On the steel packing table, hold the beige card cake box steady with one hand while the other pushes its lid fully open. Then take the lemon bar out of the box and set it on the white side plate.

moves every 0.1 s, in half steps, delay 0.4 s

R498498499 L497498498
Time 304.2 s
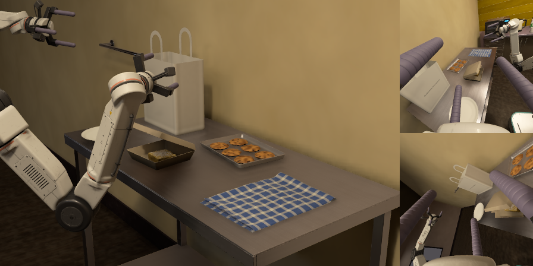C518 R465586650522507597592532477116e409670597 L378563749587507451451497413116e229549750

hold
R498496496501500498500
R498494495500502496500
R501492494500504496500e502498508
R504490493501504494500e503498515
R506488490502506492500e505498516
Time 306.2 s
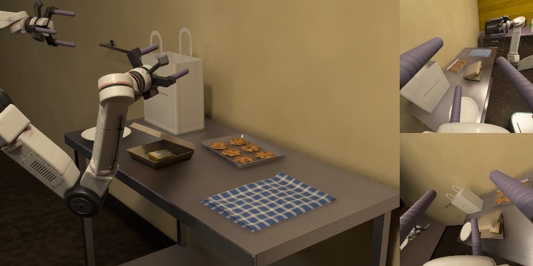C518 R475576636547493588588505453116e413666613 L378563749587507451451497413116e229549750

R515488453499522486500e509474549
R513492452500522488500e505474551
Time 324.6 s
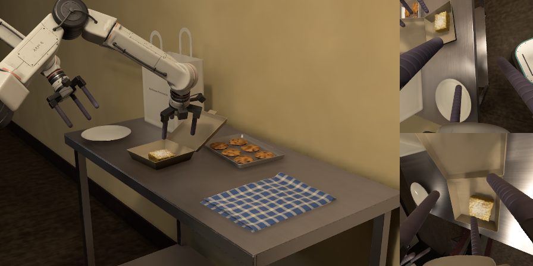C518 R476647704487587548596522485104e398542662 L396637713558576472431529434116e272536744

R493500496 L425478547500488500500e408508492
L441482536500492500500
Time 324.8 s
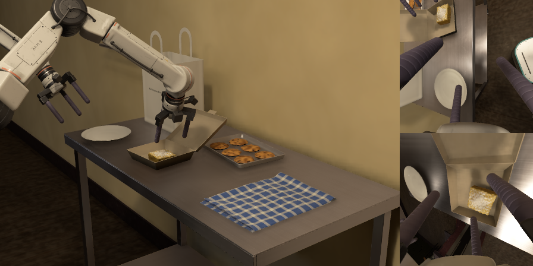C518 R466649700479587544597523501104e397539660 L384633720561575476435530430116e261534744

L458488525500494500500
L479494513
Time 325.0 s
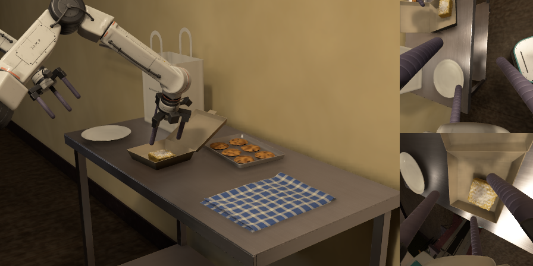C518 R462650698475587542597524508104e397539660 L375630726563574478439529426116e249533743

L494498503
hold
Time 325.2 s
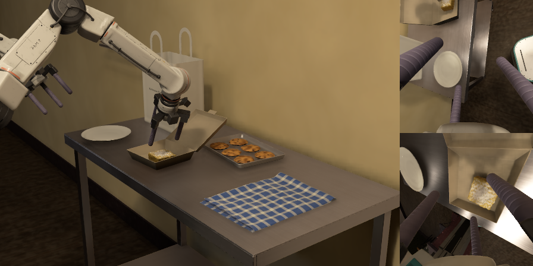C518 R461650697474587541597524509104e397538659 L366628731564574481443530423116e238534742

hold
hold
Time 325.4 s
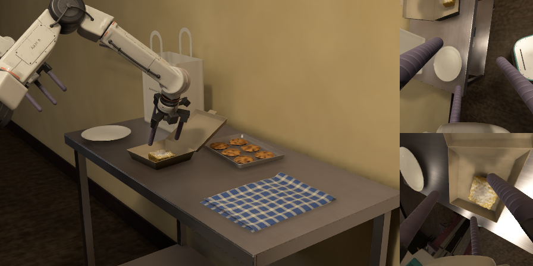C518 R461650697474587541597524509104e397538659 L362626734565574482445530422116e232535741

hold
R495512502500500500497
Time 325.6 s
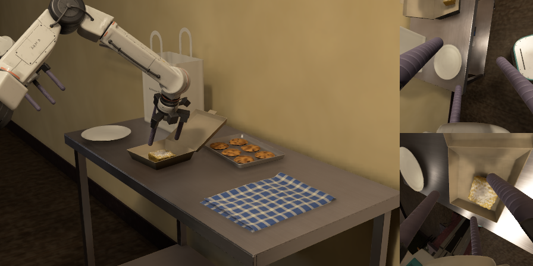C518 R461650698474587541597524509104e397538659 L361626734565574482445530422116e231535741

R491526504500502500496
R490538506
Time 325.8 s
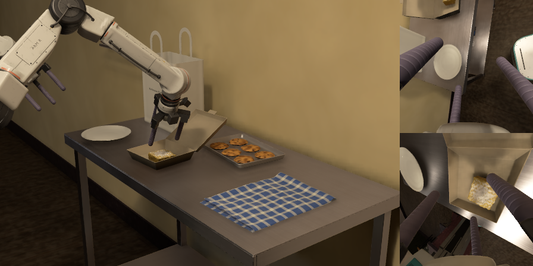C518 R461650698474587541597524509104e397538660 L361626734565574482445530422116e231535741

R491542504
R494544503
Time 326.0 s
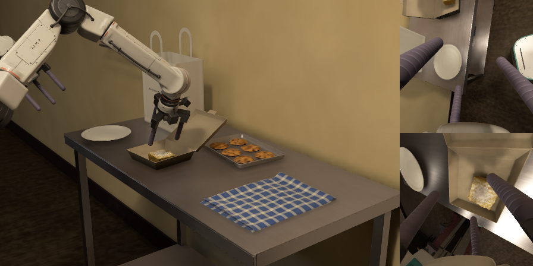C518 R461650698474587541597524509104e397538659 L361626734565574482445530422116e232535740

R497540501
R497536498
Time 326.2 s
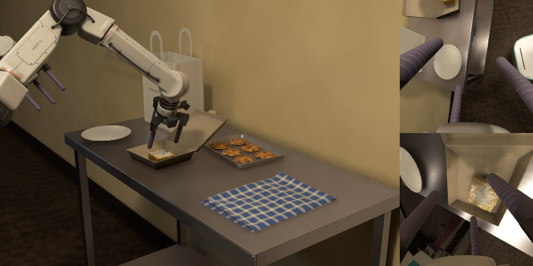C518 R460654698474587541597525508100e398540660 L361626734565574483445530422116e232535740

R498530499501500498487
R499518497
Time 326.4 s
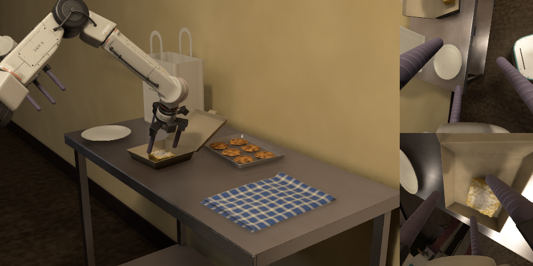C518 R459659699474587541597525508100e399542662 L361626735565574482445530422116e232535740

R501506494500500500475
R502500492
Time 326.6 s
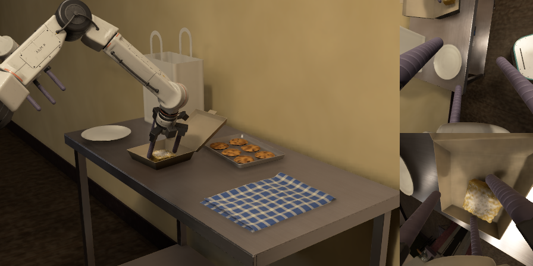C518 R459664699474587541597525508100e400544663 L361626734565574482445530422116e232535740

R501500494
R500500496500500500497
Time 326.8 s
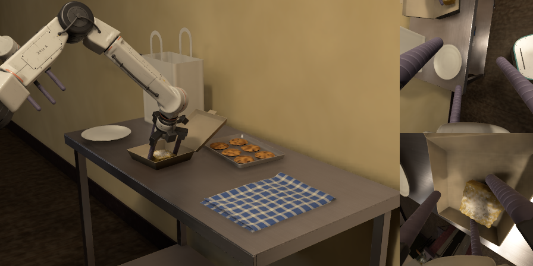C518 R459667699474587541597524508095e402546663 L361626734565574482445530422116e232535740

hold
hold
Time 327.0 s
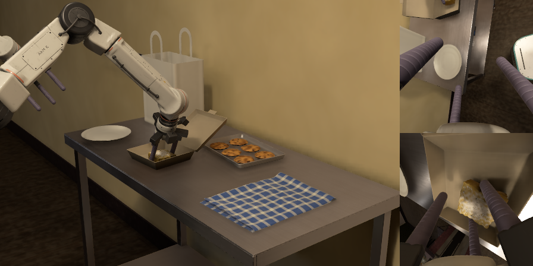C518 R459668699474587541597525508075e402547663 L361626734565574482445530422116e232535740

hold
hold
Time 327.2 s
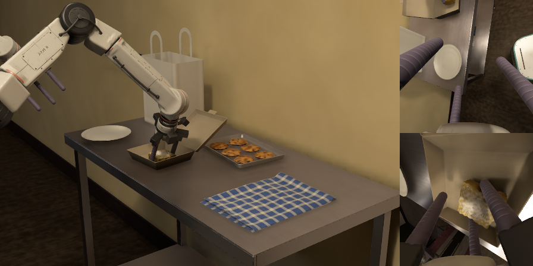C518 R460668698474587541597525508072e403547663 L361626734565574482445530422116e232535740

R499498497
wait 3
R499484497
R499468497
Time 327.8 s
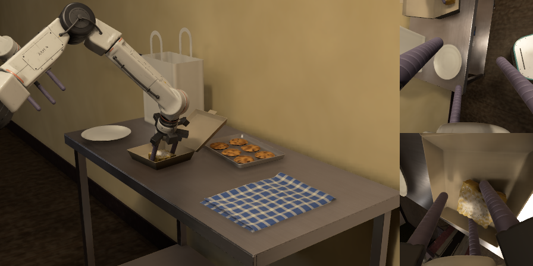C518 R460668698474587541597525508073e403547663 L361626734565574482445530422116e232535740

R497450501
R494438503
R493444505
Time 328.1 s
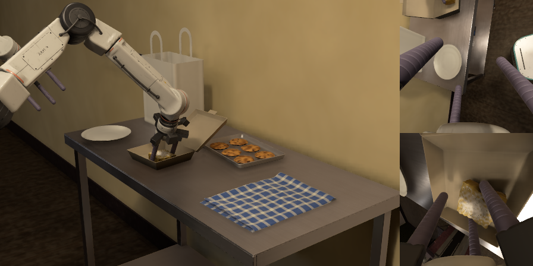C518 R460668698474587541597525508073e403547663 L361626734565574482445530422116e232535740

R492462507
R495480504
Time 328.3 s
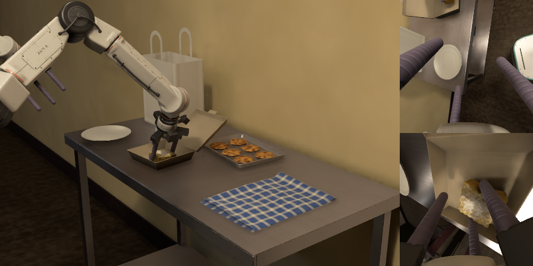C518 R460665698474587541597525508073e402545662 L361627735565574482445530422116e232535740

hold
hold
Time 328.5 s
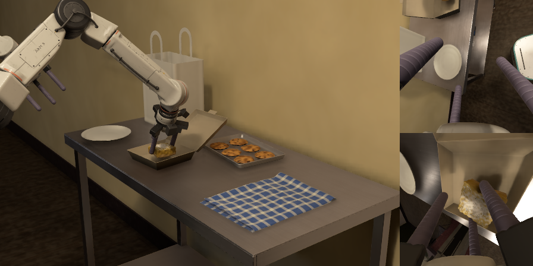C518 R460658698474587541597524508073e399541661 L361626734565574482445530422116e232535740

hold
hold
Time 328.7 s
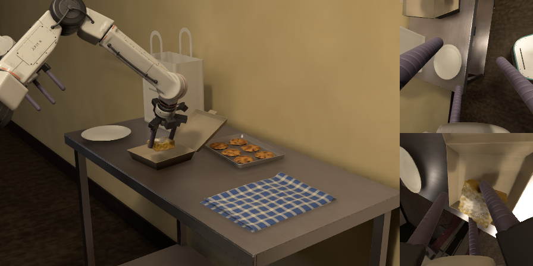C518 R459654699474587541597524508073e397539661 L361626734565574482445530422116e232535740

hold
hold
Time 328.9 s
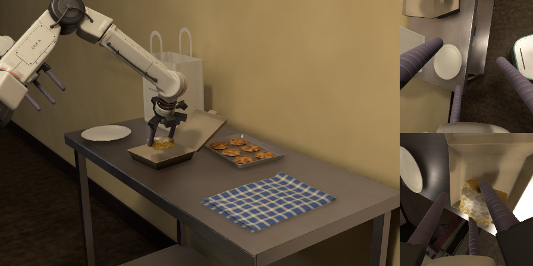C518 R459654700474587541597524508073e396539661 L361626735565574482445530422116e232535740

hold
hold
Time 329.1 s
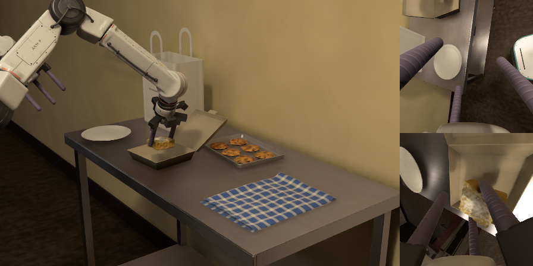C518 R459654700474587541597525508073e397539661 L361627735565574482445530422116e232535740

hold
hold
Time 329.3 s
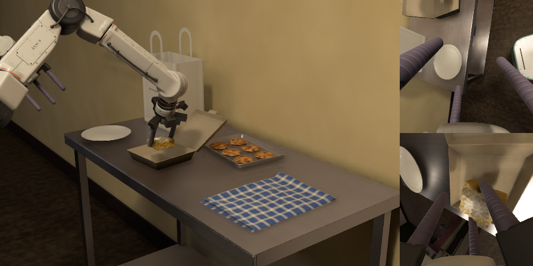C518 R459654700474587541597525508073e397539661 L361626734565574482445530422116e232535740

hold
R490496510500502500500
